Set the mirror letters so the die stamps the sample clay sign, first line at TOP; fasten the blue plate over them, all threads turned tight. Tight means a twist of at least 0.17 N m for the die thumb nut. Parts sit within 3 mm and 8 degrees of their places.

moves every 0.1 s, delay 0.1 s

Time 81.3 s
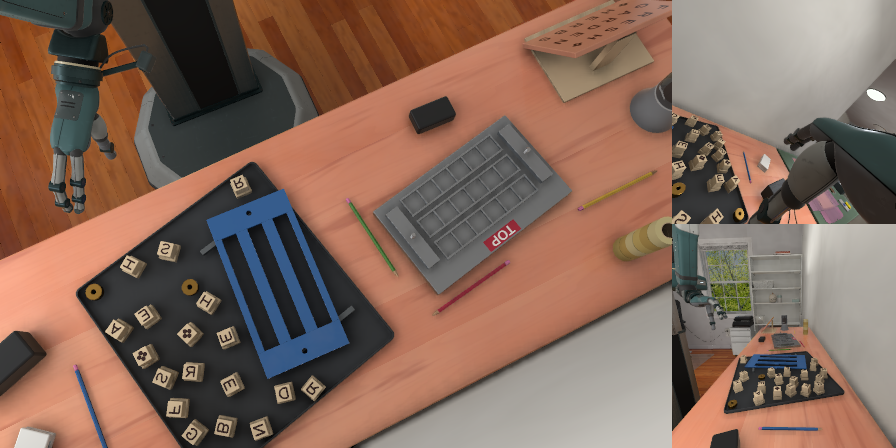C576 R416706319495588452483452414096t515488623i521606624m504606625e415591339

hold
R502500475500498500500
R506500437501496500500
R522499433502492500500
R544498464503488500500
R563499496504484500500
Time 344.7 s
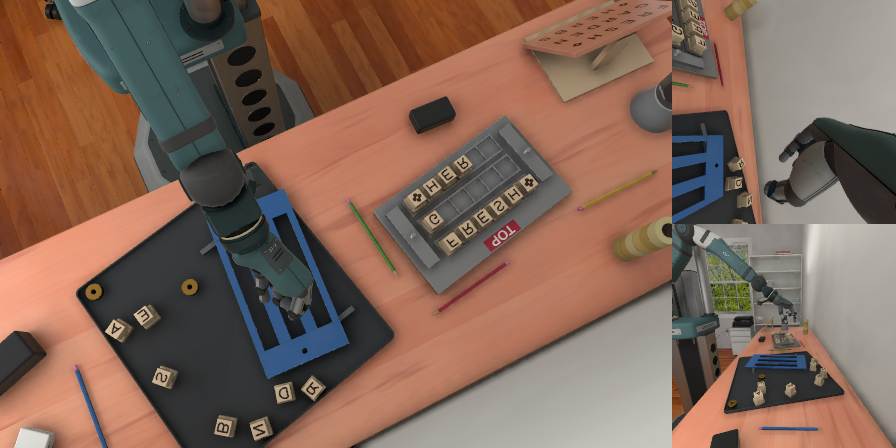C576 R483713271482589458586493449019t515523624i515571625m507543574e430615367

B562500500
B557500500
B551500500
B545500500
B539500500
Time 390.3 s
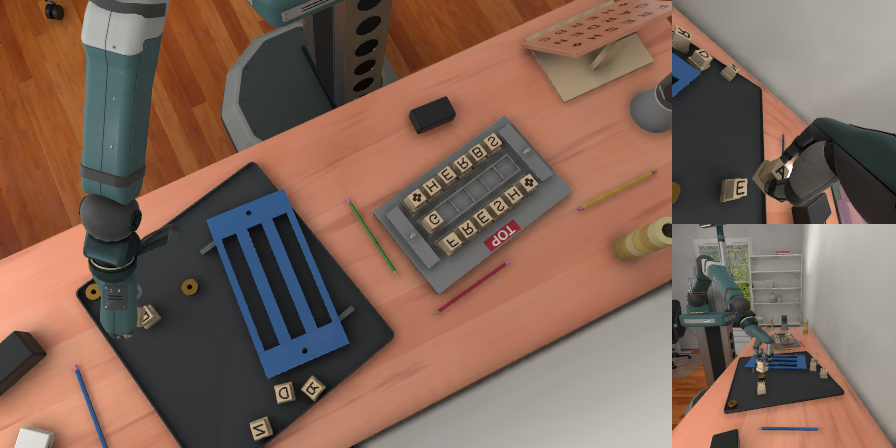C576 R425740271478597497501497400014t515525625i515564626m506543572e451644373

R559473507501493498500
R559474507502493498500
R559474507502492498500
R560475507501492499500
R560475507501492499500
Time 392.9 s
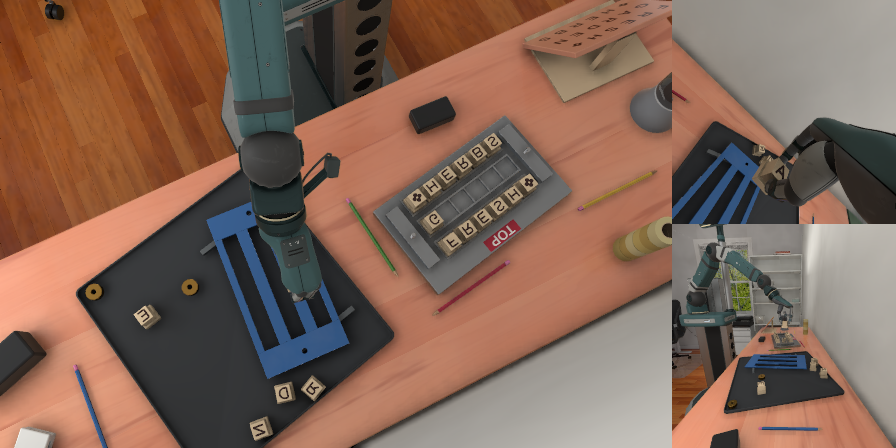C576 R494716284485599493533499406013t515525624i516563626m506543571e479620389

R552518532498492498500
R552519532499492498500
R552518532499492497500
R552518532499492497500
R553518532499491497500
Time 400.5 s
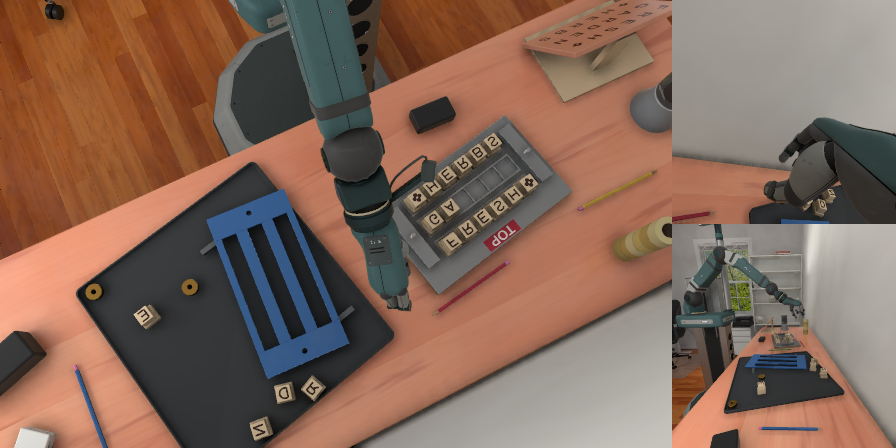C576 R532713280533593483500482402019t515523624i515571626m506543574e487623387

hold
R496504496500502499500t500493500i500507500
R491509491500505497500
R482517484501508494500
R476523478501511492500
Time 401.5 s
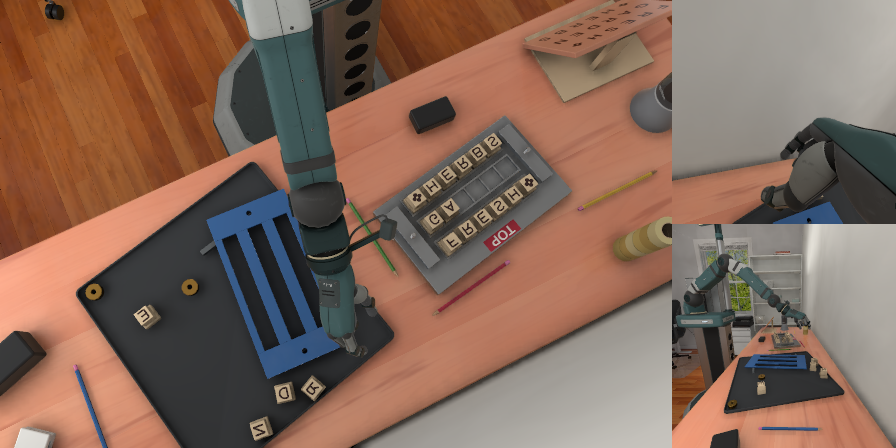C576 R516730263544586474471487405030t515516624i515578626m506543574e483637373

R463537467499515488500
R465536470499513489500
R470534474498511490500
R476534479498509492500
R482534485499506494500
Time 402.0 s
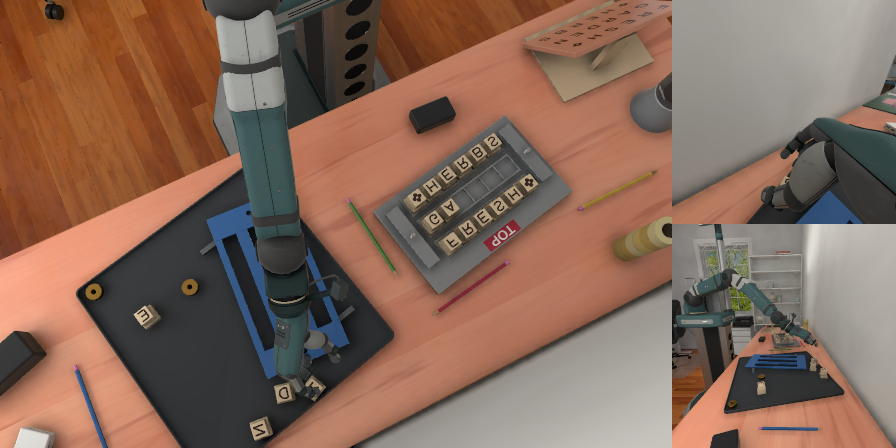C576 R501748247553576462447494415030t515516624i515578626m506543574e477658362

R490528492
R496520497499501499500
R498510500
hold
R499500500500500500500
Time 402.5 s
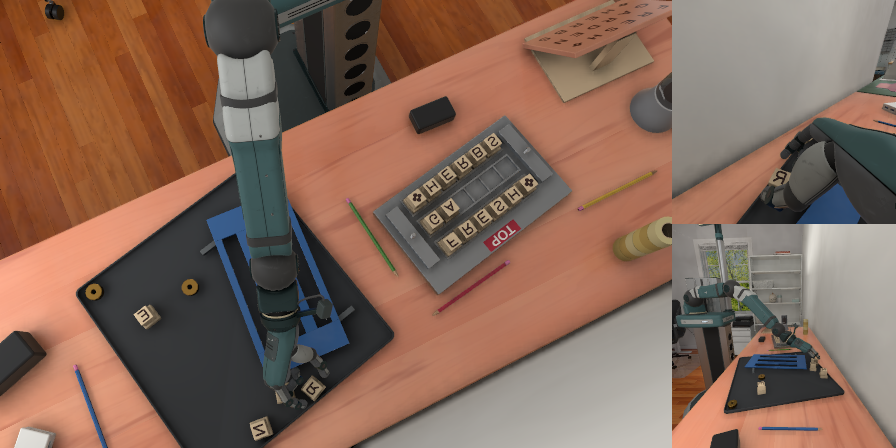C576 R496760243555572458442496419030t515516624i515578626m506543574e475672359

hold
hold
R499505500t500506500i500494500
R499510500
R499513500i500494500
R499511499t500504500i500494500
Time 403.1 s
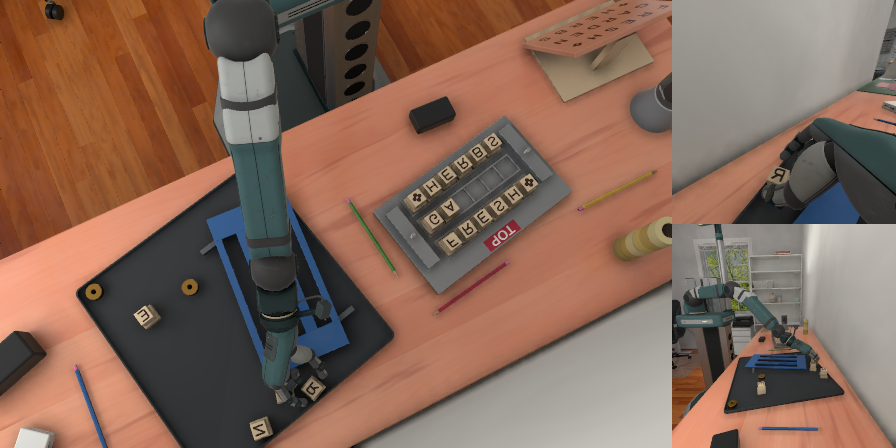C576 R496762243554572458442496419024t515520624i515574626m506543574e475674359

R499508500t500504500i500494500
Rt500504500i500494500
Rt500504500i500494500
Rt500505500i500494500
Rt500505500i500493500
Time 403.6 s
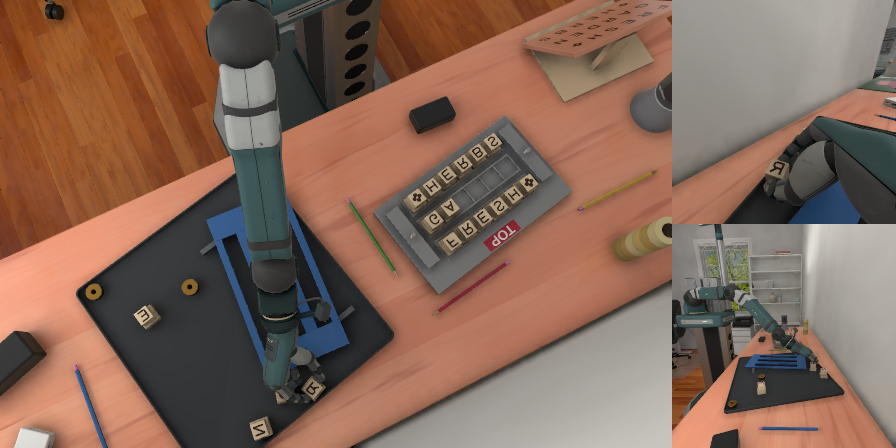C576 R496766243554572457442496419014t515525624i515566626m506543574e475677359

R500499500t500501500i500497499
R500492500m500500499
R500483500t500501499
R501472502i500499499m500500498
R503471505
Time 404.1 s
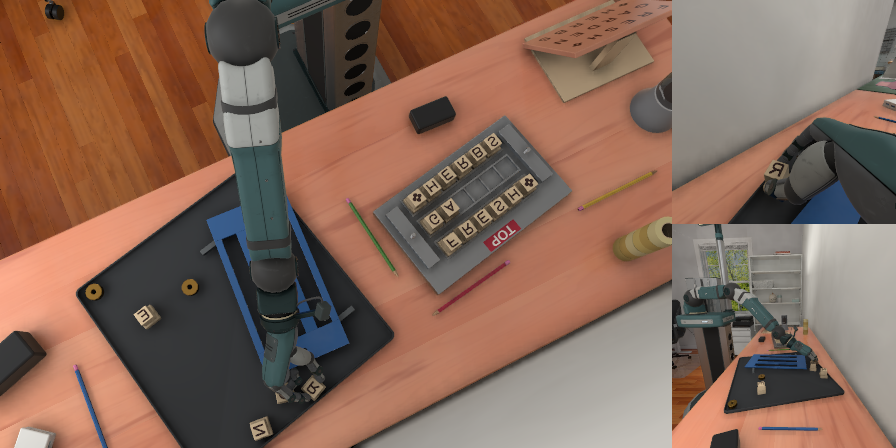C576 R496762242554572457442496419014t515525625i515563626m506543574e475674359

R511479514501498500500
R517493523501497500500
R516505520
R509513511
R503518504
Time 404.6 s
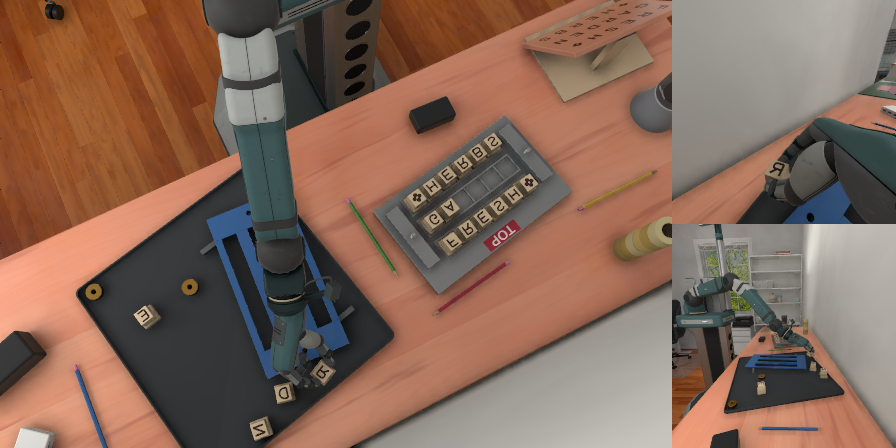C576 R501755250556572459444497417014t515525624i515564625m507543572e477662362

R501519501
R501518500500499501500
R501517500501499502500
R501511499504495507500
R501503498507491513500
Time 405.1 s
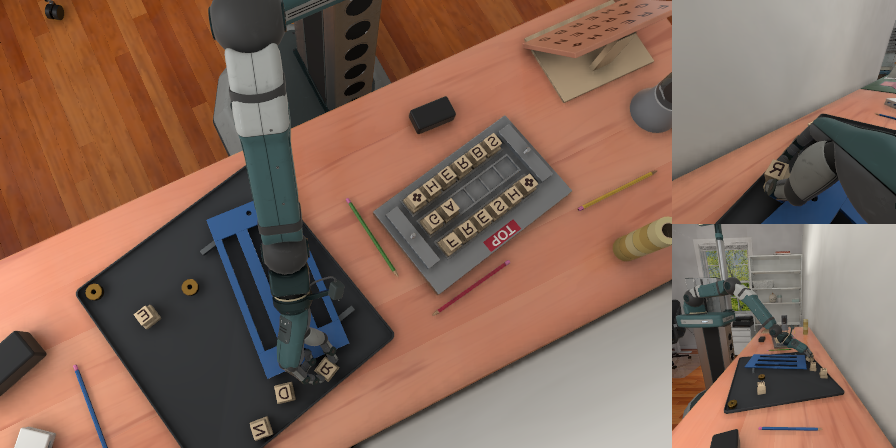C576 R502764251555573461445497417014t515525624i515564625m507543572e478668360

R502499497510485519500
R503498497511480524500
R503498497510476526500
R504498498507473526500
R504499498504472525500
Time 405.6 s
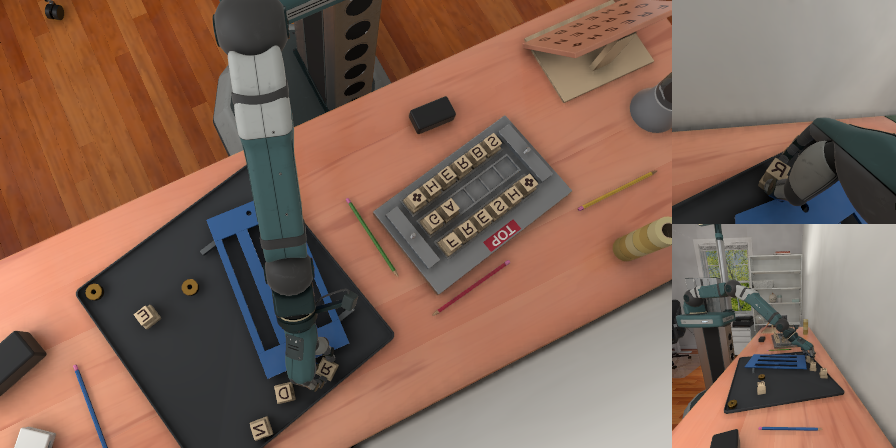C576 R502766250534593486472496404014t515525624i515564625m507543572e478672360

R505499499501470524500
R504500500499470524500
R504500501496470523500
R504501502494472521500
R504500502493475519500
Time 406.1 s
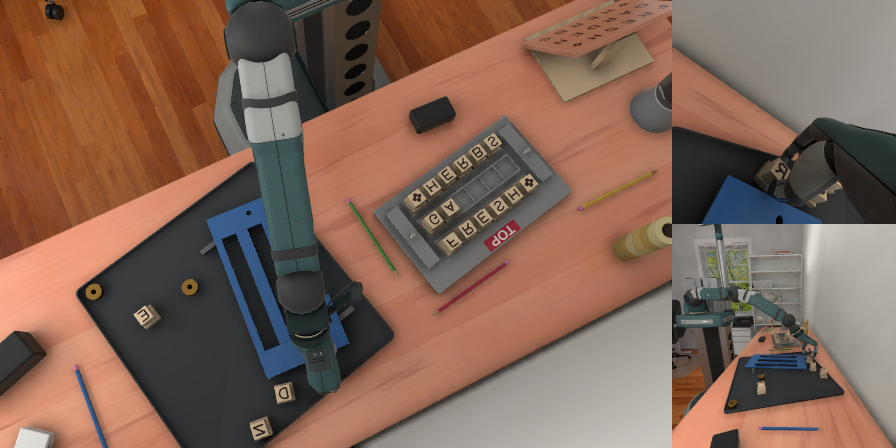C576 R502766250495600495524496403014t515525624i515564625m507543572e481678360

R503500502494481514500
R501501502496487510500
R500500501498494505500
R500498500
R500492500
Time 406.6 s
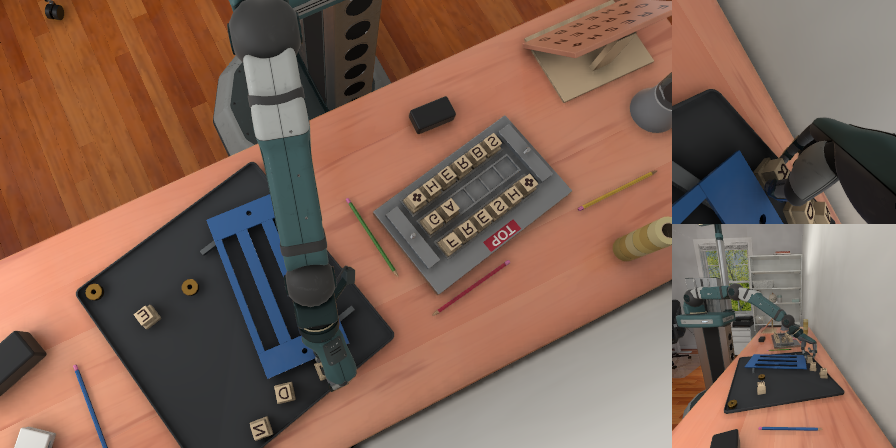C576 R503766250476595482553497415014t515525624i515564625m507543572e482675360

R500482500
R500469501
R502460503
R507456510501500499500
R512455518502499499500
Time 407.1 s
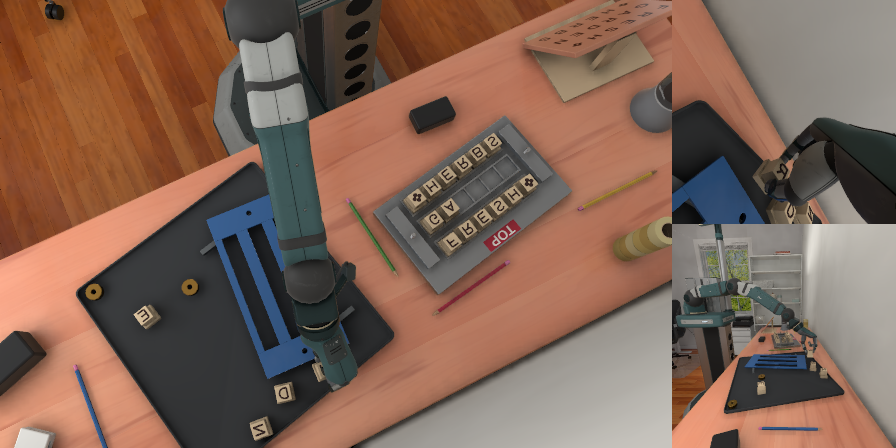C576 R503755251476595481553497415014t515525624i515564625m507543572e482666361

R518453528502499499500
R524451535503499498500
R527451540504499497500
R527455539504498498500
R518472527
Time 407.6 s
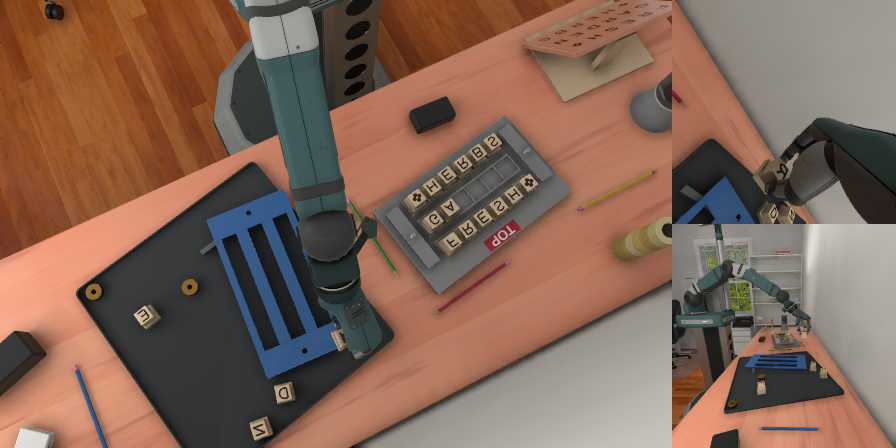C576 R513731265480597484554498416014t515525624i515564625m507543572e485640372

hold
hold
hold
R510484514502500499500
R518471527503499498500
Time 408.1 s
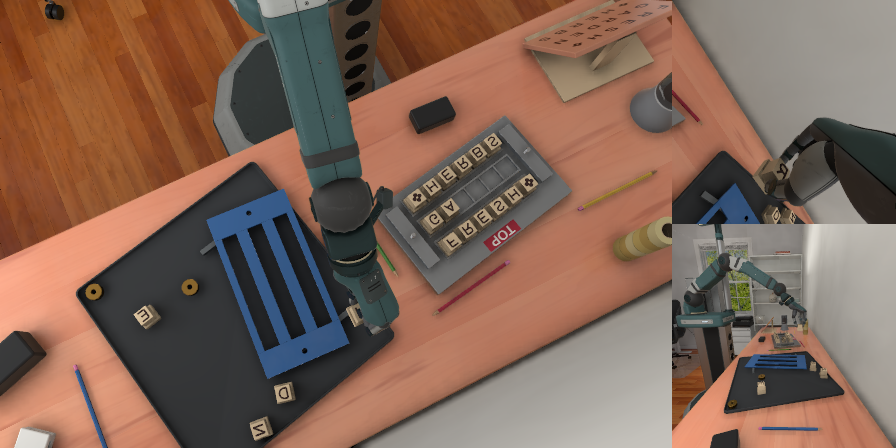C576 R517724272481597486555499417014t515525624i515564625m507543572e486633377

R518469527
R513480519502499499500
R506491508
R503497503
hold
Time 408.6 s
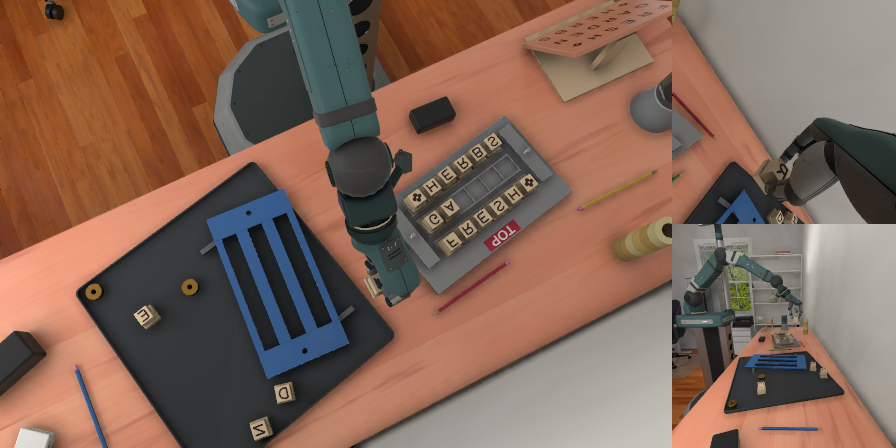C576 R524713282483598489556501417014t515525624i515564625m507543572e487624385

hold
B499500500
B490500500
B476500500
B465500500
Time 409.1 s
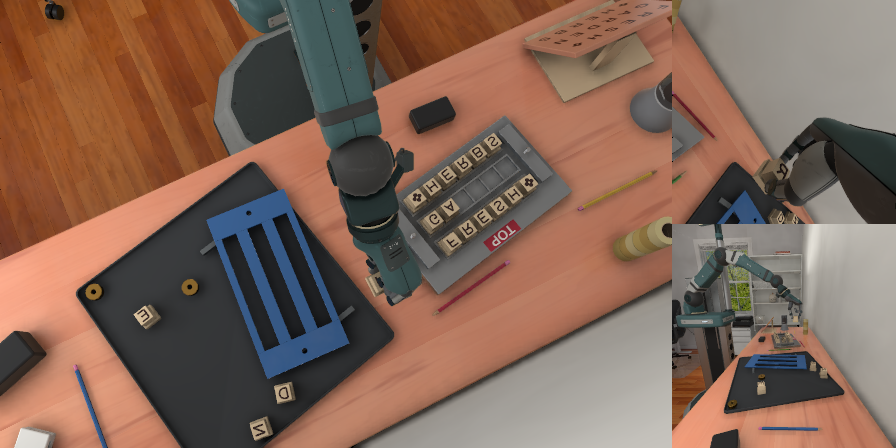C576 R524713282483598490556501417014t515525624i515564625m507543572e488624385

B465500500
B477500500
hold
hold
hold
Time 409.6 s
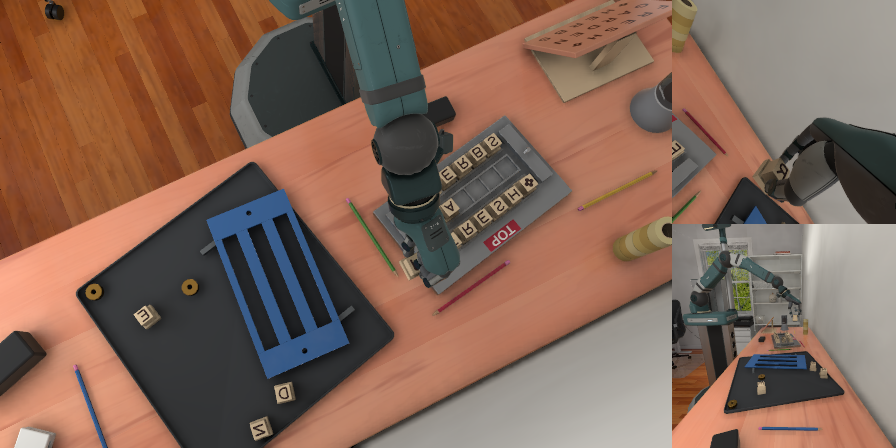C576 R537713288483598489557501418014t515525624i515564625m507543572e500624391

hold
hold
hold
R500500501
R504503506t500504500i501497500m500500499
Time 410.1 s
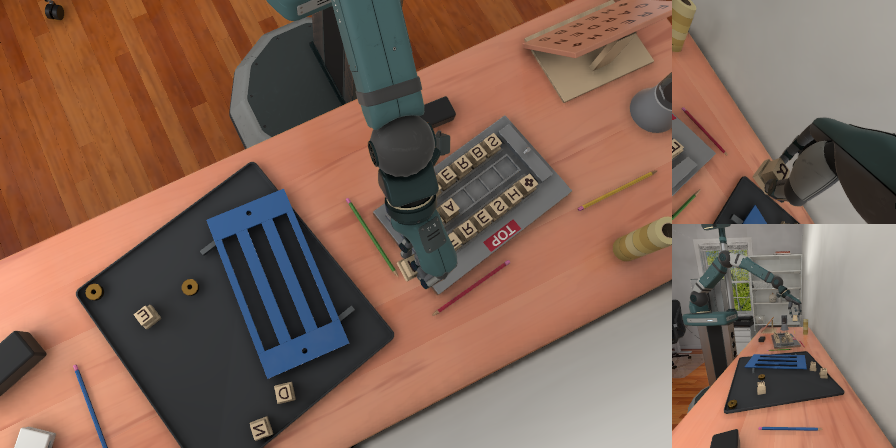C576 R536713288483598489556501417014t515525624i515564625m507543572e499624391

R510508514499499499500t500504499m500500498
R517516524498498498500
R524521534498497497500t500504499i500496499m500500498
R530526542498496496500
R533529546498496495500
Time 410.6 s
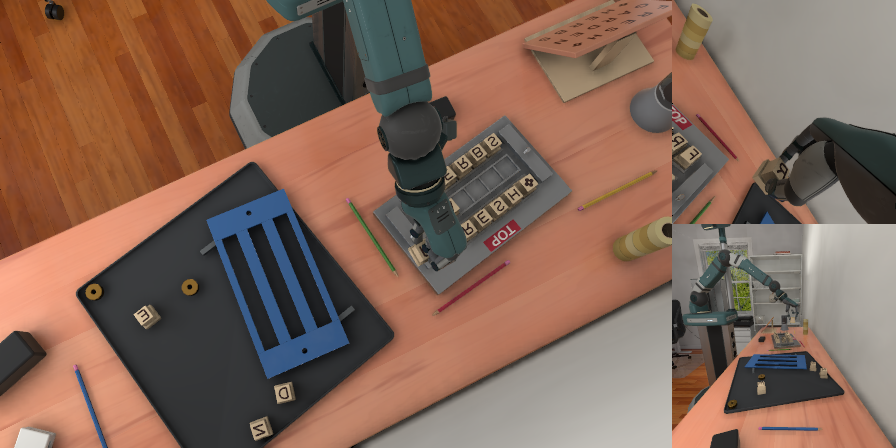C576 R543719297486598487559498419013t515526624i516564626m507544570e501622395

R534532548498495495500
R534532548499494495500
R532532544499494496500
R528532539499495496500
R523535531500496496500
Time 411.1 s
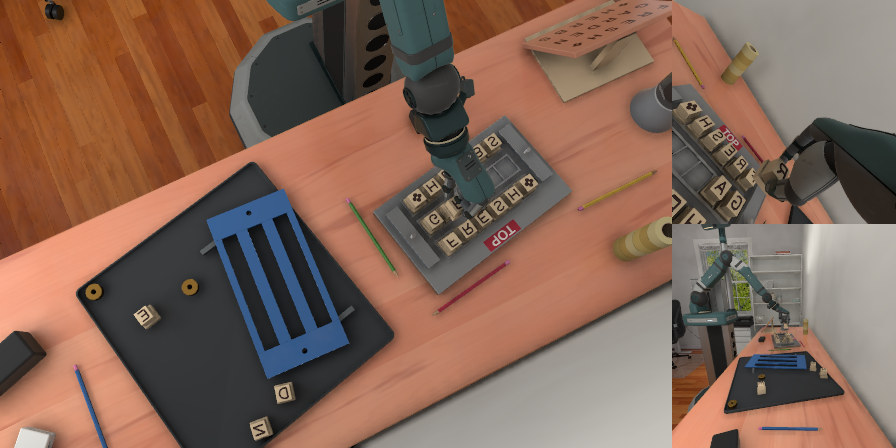C576 R559735320495598483565490425013t515526624i515563626m507544570e509621399

R517535523500497497500
R510531513
R504523505
R501513502
hold
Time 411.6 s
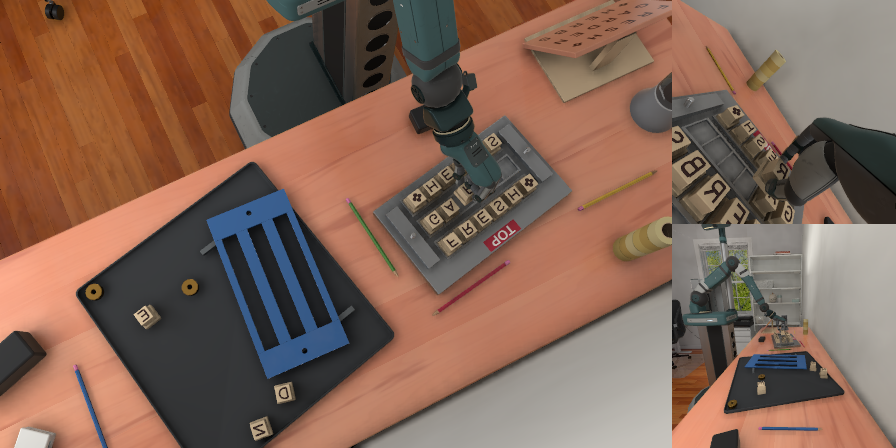C576 R566751329499598482568487428013t515526624i515563626m507544570e516628396

hold
hold
R501506500500500499500
R501514500500501499500
R501518500500501498500
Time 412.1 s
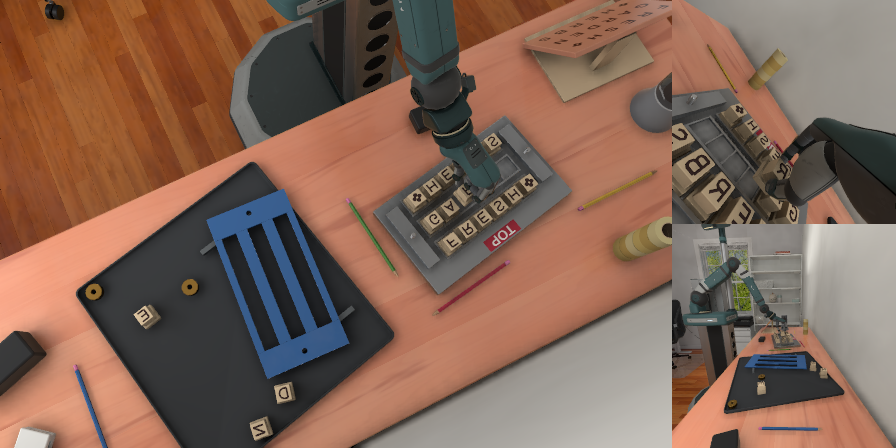C576 R566753330500598482568487428013t515526624i515563626m507544570e517629395

R500517500
R500512500
R499507500
R499503500
hold
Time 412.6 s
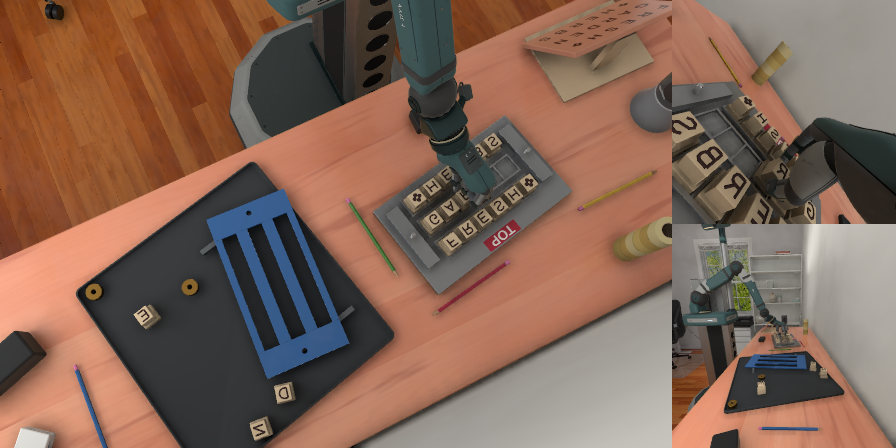C576 R567760329501598482567486427013t515526624i515563626m507544570e519635392

R499500500500500499500
R499500500500500500500
R500502499502500502500
R501504498504500503500
R503504499504500503500
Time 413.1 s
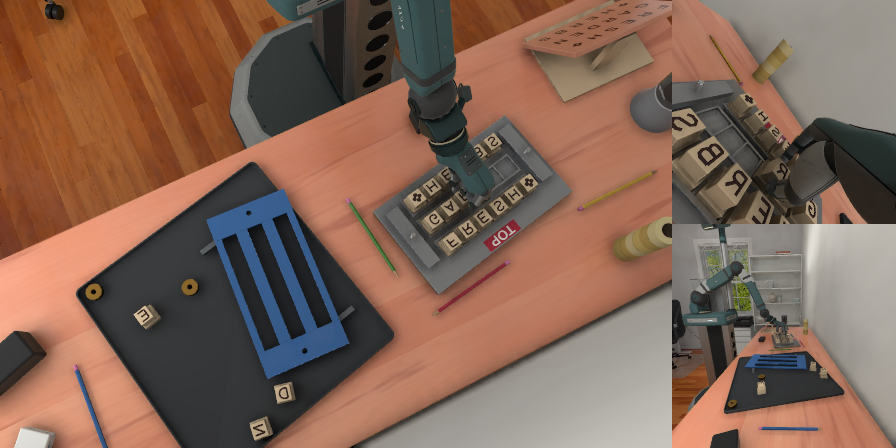C576 R566761329500599484567488427013t515526624i515563626m507544570e519635392

R503503500503500502500
R502501501
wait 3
Rt501502500i500498500
Rt501500500i500499500
Rt500498500i500502500
Rt500496500i500504500
Rt500495500i500505500
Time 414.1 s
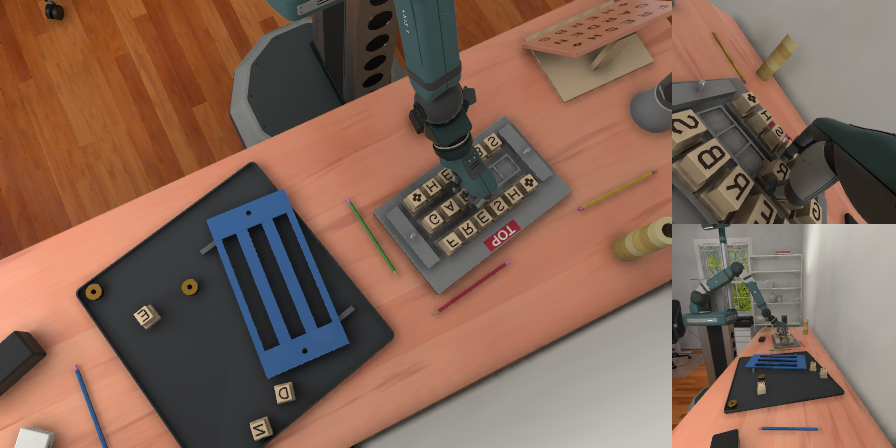C576 R567762329498599487567492426015t514524624i515565626m507544570e520636392

Rt500497500i500506500m500500501
Rt500501500m500500502
hold
R500496500m500500502
R500488500t501500500m500500502
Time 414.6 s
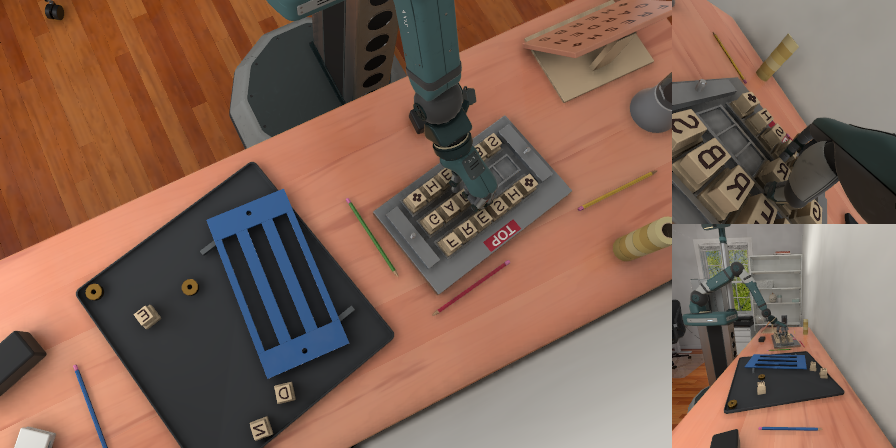C576 R567762329498599487567492426020t515523624i515571626m507544571e520636392

R500477499m500500502
R499467497
R495460489501502500500m500500501
R489457478502504501500
R484456466502506501500
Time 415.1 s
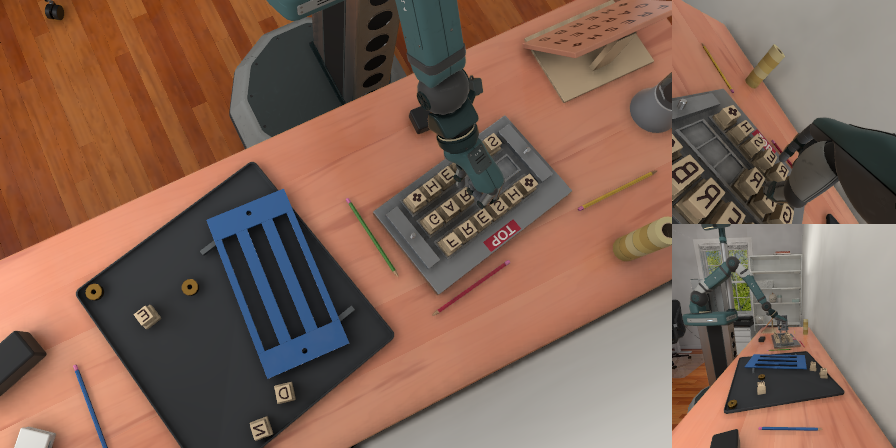C576 R566747326497599488566493425020t515522624i515571626m507543574e516628396

R481456458502508500500
R478456455502509500500
R477457453503509501500
R477458454502508501500
R479463457502507500500
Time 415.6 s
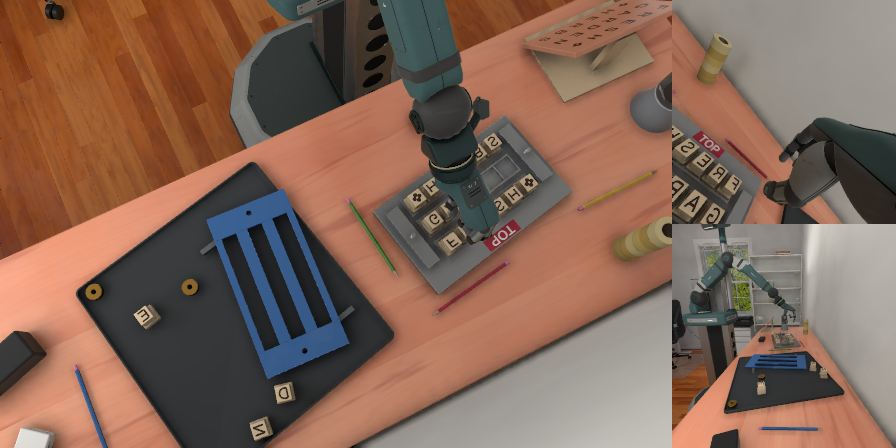C576 R556725305495600493555497416020t515522624i515571626m507543574e507623396

R482470466501506500500
R487478476501504500500
R492487486
R496495493
R498499498500500500500
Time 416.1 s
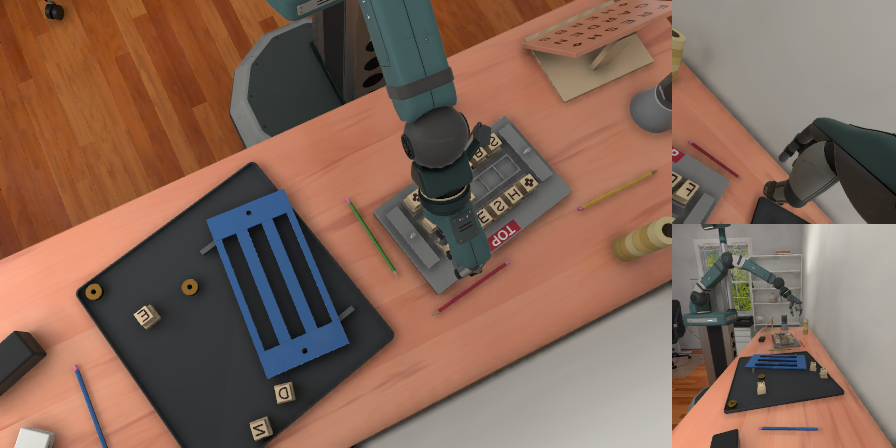C576 R550713292494600495548499412020t515522624i515571626m507543574e504625392

hold
hold
B504500500
B515500500
B531500500
B546500500
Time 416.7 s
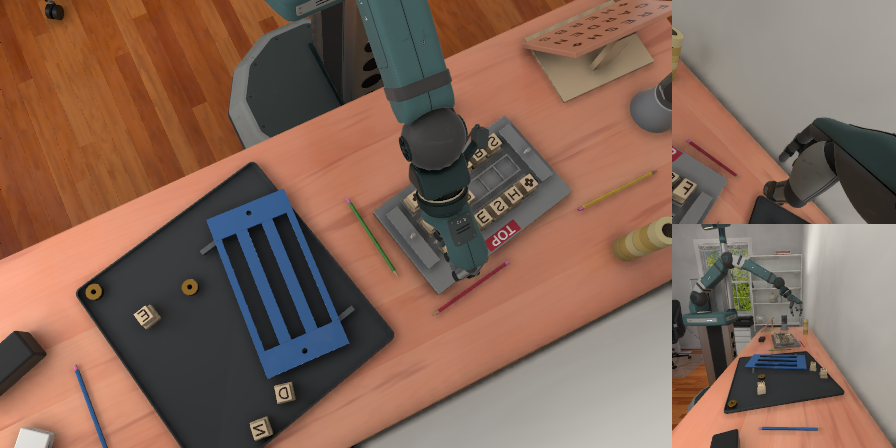C576 R548713291494600495548499412020t515522624i515571626m507543574e502625391

B556500500
B559500500
B557500499
B549500499
B537500500
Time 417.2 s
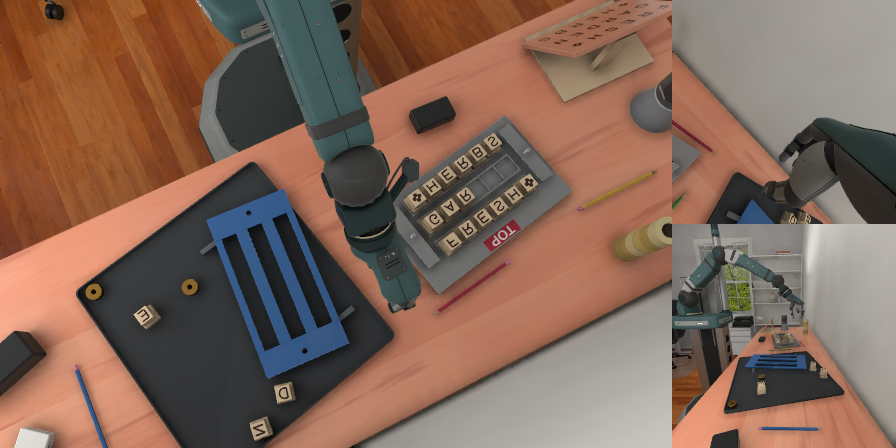C576 R523713279494600495548499412020t515522624i515571626m507543574e478625379

B520500500
hold
hold
hold
hold
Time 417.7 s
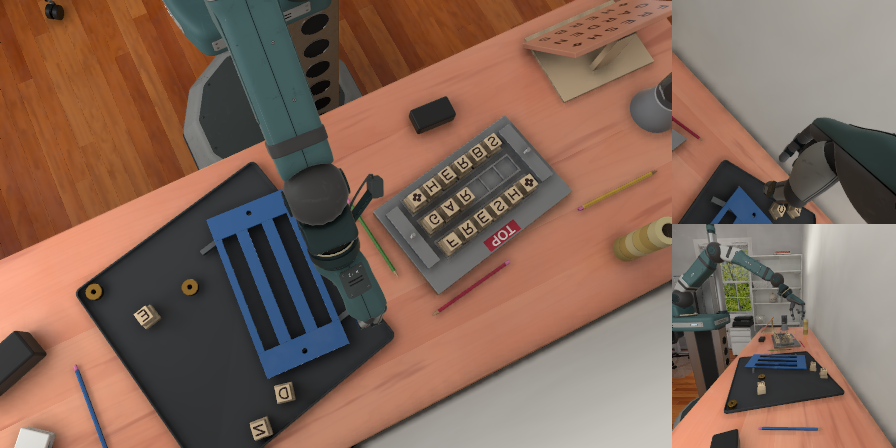C576 R515713274494600495548499412020t515522624i515571626m507543574e469625375

hold
hold
hold
hold
R496505495500501500500t500494500i500506500
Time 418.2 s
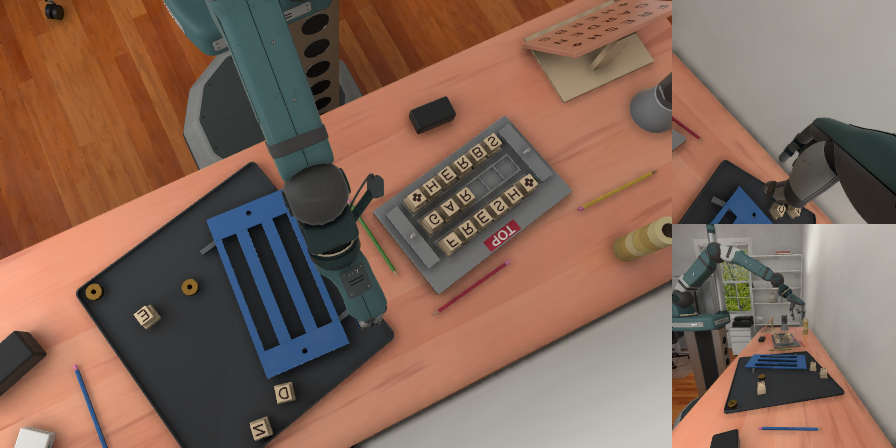C576 R515713274494600495548499412020t515522624i515571626m507543574e469625375

R490511490500502500500
R482521481500504499500
R476529473500506499500
R470536466499507499500
R467540463499508499500t500499500
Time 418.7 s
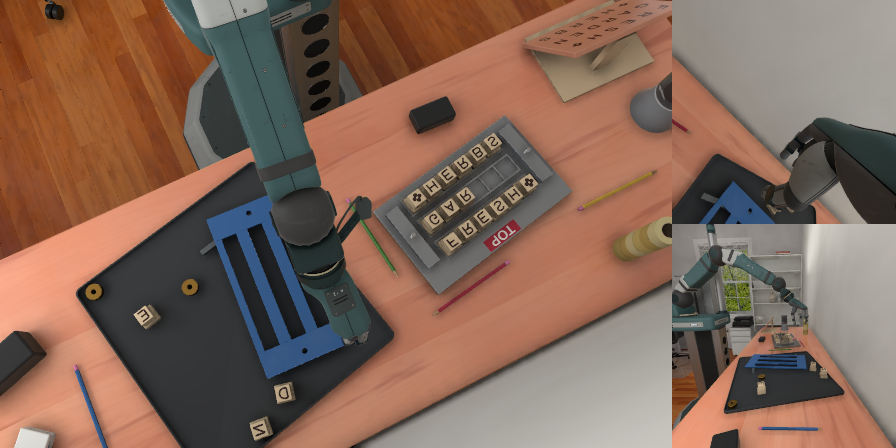C576 R508721267494600496543499410029t515517624i515577626m507543574e468631369

R465542462499508499500
R465542462499508499500
R467541465499507499500
R470540468499506499500
R475539474499505499500
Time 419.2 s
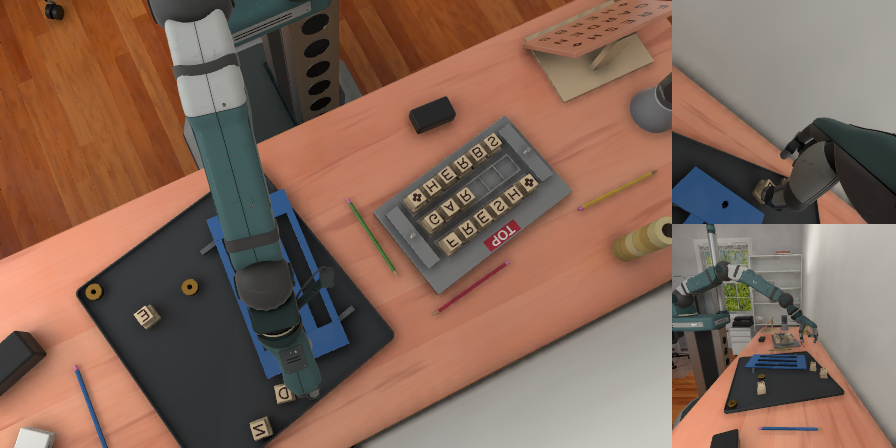C576 R492742249495600496531498405029t515516624i515577626m507543574e463653355

R482538481499504499500
R490531490
R496523496
R499512499
hold
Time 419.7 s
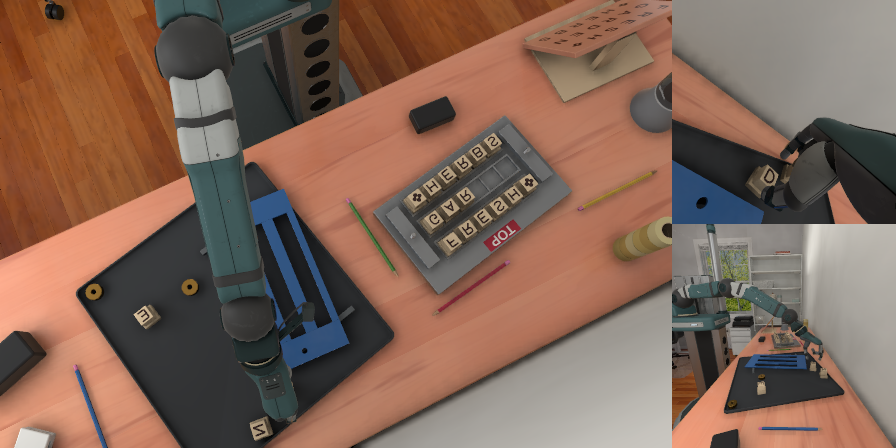C576 R485759240496600496525497403029t515516624i515577626m507543574e460672349

hold
R499499501
hold
hold
R500505500t500505500i500494500
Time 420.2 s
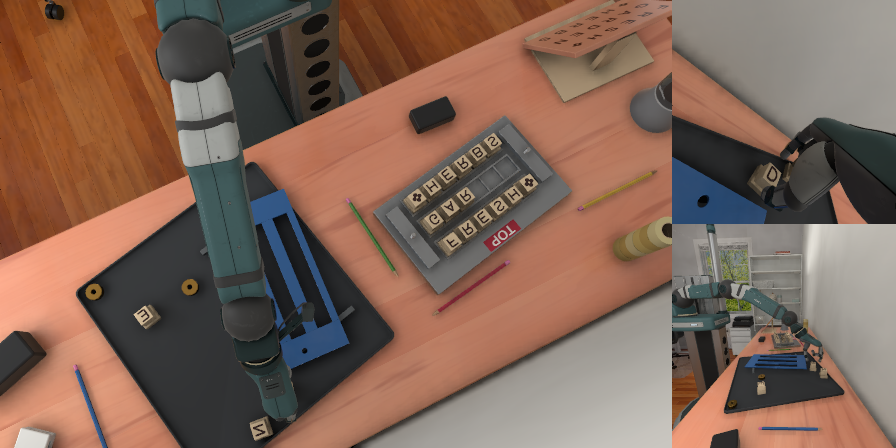C576 R484760240496600496525497403029t515516624i515577626m507543574e460673349

R499510500500501499500
R499513500t500505500i500494500
R499512500500501499500t500504500i500493500
R500508500t500504500i500493500
Rt500504500i500493499
